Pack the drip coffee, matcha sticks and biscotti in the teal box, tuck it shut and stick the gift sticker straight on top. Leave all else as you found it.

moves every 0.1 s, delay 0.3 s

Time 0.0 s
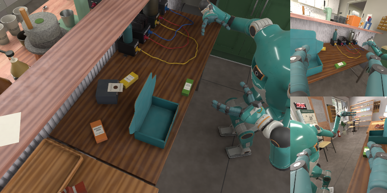C553 R603702523513507401401511488126t500425646i512574647m488574647e654740599 L586678386444506583581484556126t500575645i512426647m488426647e652740345

hold
R500497500 L501496500e504495497
R501489500e495498494 L501488500e511484493
R501481500500500501500e493494491 L501480500500500501500e514475491
R500478500e494488493 L501478500e513472493
R500481500e497486495 L500482500e512475495
R499488500500500499500e498491495 L499489500500500499500e510482496
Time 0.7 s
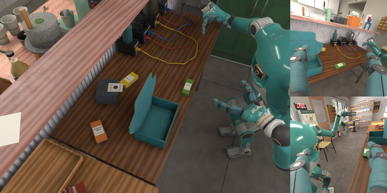C553 R604697523513507401401510488126t500425646i512574647m488574647e652739597 L587672386444506583581485556126t500575645i512426647m488426647e656734342

R499497500e499498497 L498498500e507491497
Re499501499
hold
hold
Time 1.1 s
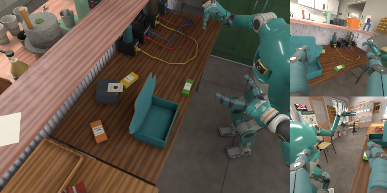C553 R603692523513507401401511488126t500425646i512574647m488574647e651735595 L586668386444506583581484556126t500575645i512426647m488426647e660726340

hold
L500500500 B500501499
B502503497
B505507493
B509512488
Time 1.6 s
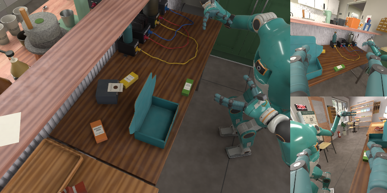C553 R603692523513507401401511488126t500425646i512574647m488574647e651735595 L586668386444506583581484556126t500575645i512426647m488426647e660726340

B512517483
B515520480
B518524476
B520527473
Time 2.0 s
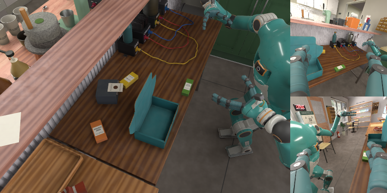C553 R603692522510507401401510490126t500425646i512574647m488574647e652735592 L582668386446506584583484554126t500575645i512426647m488426647e653726336

B522530469
B524532467
B526534465
B527536464
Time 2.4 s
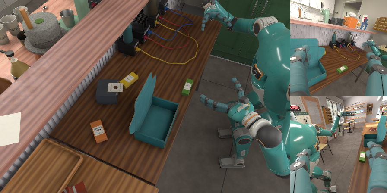C553 R600692517503507400401511498126t500425646i512574647m488574647e655735583 L569668383453506588586484548126t500575645i512426647m488426647e635726328

B528537462
B528537462
B528537462
B527536463
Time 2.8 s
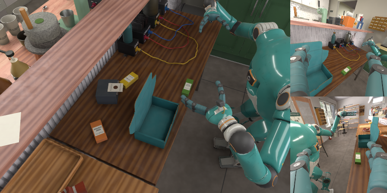C553 R596692511492507401401511508126t500425646i512574647m488574647e657735570 L551668381462506592591484538126t500575645i512426647m488426647e610726320

B527535463
B526534465
B524532467
B522529470
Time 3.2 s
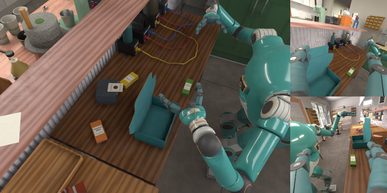C553 R590692506481507402403511520126t500425646i512574647m488574647e658735558 L531668381473506596595484528126t500575645i512426647m488426647e583726314

B520526473
B517523477
B514520480
B511516484
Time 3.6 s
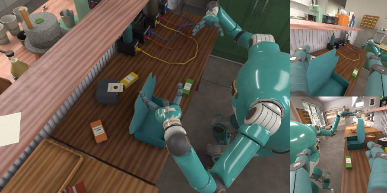C553 R585692501472507404405511529126t500425646i512574647m488574647e658735547 L514668383483506598597484518126t500575645i512426647m488426647e561726311

B508512488
B505507493
hold
hold
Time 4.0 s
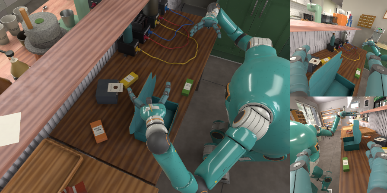C553 R582692499466507406407511534126t500425646i512574647m488574647e658735541 L504668385488506599598484513126t500575645i512426647m488426647e549726310

hold
R489505497503501499500t500508500i500492500m500492500 L487504499496499499500t500492500i500509500m500509500
R475510493506502497500t500512500i500488500m500488500 L473510497492498499500t500488500i500512500m500512500
R463514490509503495500t500511500i500489500m500489500 L461515497489498499500t500489500i500511500m500511500
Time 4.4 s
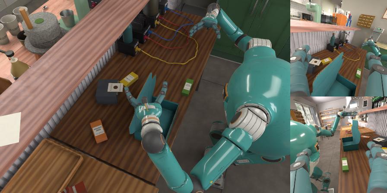C553 R582692499466507406407511535126t500425646i512574647m488574647e658735541 L503668386489506599598484512126t500575645i512426647m488426647e548726310

R456517489511504495500t500508499i500490499m500490499 L455519498487497498500t500491500i500511500m500511500
R453519488512504495500t500507500i500489500m500489500 L453523500486496498500t500493500i500511500m500511500
R453520488512505494500t500506500i500489500m500489500 L453527501485496498500t500494500i500509500m500509500
R453519488512505494500t500506500i500495500m500495500 L456530501485496498500t500494500i500504500m500504500
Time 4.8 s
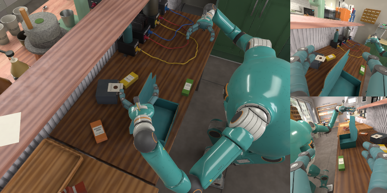C553 R570697495464518408408511538107t500437646i512561647m488561647e650729545 L491673384487519597597484516107t500563646i512439647m488439647e543717311

R452519488512505495500t500507500i500496500m500496500 L459533501486495498500t500497500i500499500m500499500
R452519488512505495500t500501500i500499500m500499500 L464538500486495498500t500496501i500507500m500507500
R452519488512505494500t500504501i500492500m500492500 L468542499486495498500t500500499i500502500m500502500
R452519488512505494500t500501500i500498500m500498500 L474545497486495498500t500495500i500504500m500504500
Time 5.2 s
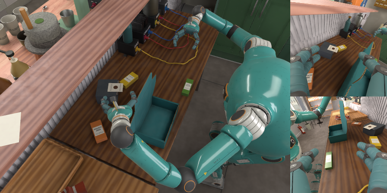C553 R550706490461536415411511545088t500445646i512550647m488550647e635720548 L471685385483540590596485524090t500555646i512448647m488448647e536708315

R452519488512504495500t500503500i500498500m500498500 L479548496486495499500t500482499i500512500m500512500
R452519487512504495500t500515499i500491500m500491500 L481550496486496500500t500499500i500498500m500498500
R452519487512505494500t500502500i500502500m500502500 L482550498485496500500
R452519487512505494500 L483549499485496500500
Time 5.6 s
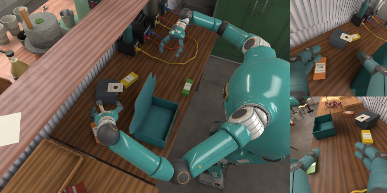C553 R530714484460554425415510552080t500449646i512546647m488546647e615715546 L458704383479558579593488534082t500551646i512452647m488452647e533707319

R453520486512504495500t500494500 L484546499486497501500e495509513
R452520486512504495500 L488536499489498501500
R452519486512505494500 L492525500493498501500
R453518486512505494500 L496512500496499501500
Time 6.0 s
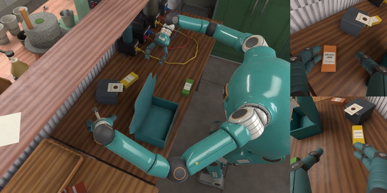C553 R509723479462569438419507558077t500452646i512547647m488547647e595710536 L451726382476573563591495540083t500551646i512450647m488450647e531710324

R457518487511504495500
R466515490509503497500
R477510493506502498500
R488505496503501499500
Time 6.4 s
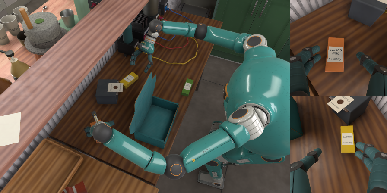C553 R489732473465581454423503563080t500451646i512548647m488548647e577704520 L448735382474579556591500542084t500551646i512450647m488450647e530711326

hold
hold
hold
R497510496t500506500i500496500m500496500 L495508503t500495500i500504500m500504500
